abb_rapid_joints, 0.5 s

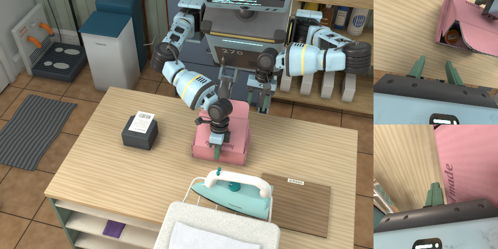R joints 130 7 -108 74 -92 69 -23, 614 -3 66, 25 1 -97, -97 -3 -25, 0. L joints 146 37 -103 136 -93 74 -78, 397 107 155, 27 -9 -96, 3 -99 10, 50. Torso joints 333. Base. Camera 1638 224 1363, -65 -22 -73, -28 96 -4
T_ROB_R: MoveAbsJ [129.5,6.8,-108.3,74.3,-91.6,69.3,-22.7], vmax, fine, tool0;
T_ROB_R: g_MoveTo 0.0;
T_ROB_L: MoveAbsJ [145.8,37.0,-103.2,135.9,-92.5,74.4,-78.0], vmax, fine, tool0;
T_ROB_L: g_MoveTo 50.5;
Set_torso [332.7];
Set_base [0.0,0.0,0.0];

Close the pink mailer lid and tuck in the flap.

T_ROB_R: MoveAbsJ [126.8,5.9,-109.8,72.8,-93.9,66.9,-22.4], vmax, fine, tool0;
T_ROB_L: MoveAbsJ [141.4,25.0,-99.6,125.2,-81.6,70.4,-78.8], vmax, fine, tool0;
